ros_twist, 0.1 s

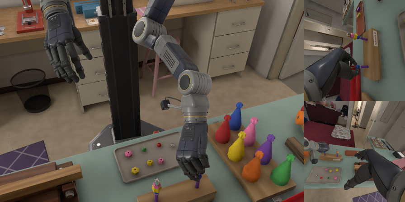R 389 -155 330, 21 36 -91, 96 -25 12, 96, tips 15 -12 123, 21 106 124, 4 106 125, -13 107 122, -28 104 102. L 638 88 109, 39 32 -86, -67 74 -3, 5, tips 16 -32 124, 16 -59 125, 6 -45 63, -11 -43 56, -22 -42 51. Base. Camera 984 -130 684, -74 20 -64, 25 97 0

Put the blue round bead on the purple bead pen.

right_twist: {linear: {x: 0.000, y: 0.000, z: 0.000}, angular: {x: 0.00, y: 0.00, z: 0.00}}
right_gripper: {position: 0.096}
right_thumb: {thumb_x: 0.000, thumb_y: 0.000, thumb_z: 0.000}
right_index: {index_x: 0.000, index_y: 0.000, index_z: 0.000}
right_middle: {middle_x: 0.000, middle_y: 0.000, middle_z: 0.000}
right_ring: {ring_x: 0.000, ring_y: 0.000, ring_z: 0.000}
right_little: {little_x: 0.000, little_y: 0.000, little_z: 0.000}
left_twist: {linear: {x: 0.003, y: 0.007, z: 0.022}, angular: {x: 0.00, y: 0.00, z: 0.00}}
left_gripper: {position: 0.014}
left_thumb: {thumb_x: -0.002, thumb_y: 0.049, thumb_z: -0.001}
left_index: {index_x: 0.000, index_y: -0.047, index_z: -0.002}
left_middle: {middle_x: 0.000, middle_y: 0.000, middle_z: 0.021}
left_ring: {ring_x: 0.002, ring_y: 0.013, ring_z: 0.023}
left_little: {little_x: -0.004, little_y: 0.010, little_z: 0.009}
cmd_vel: {linear: {x: 0.000, y: 0.000}, angular: {z: 0.00}}
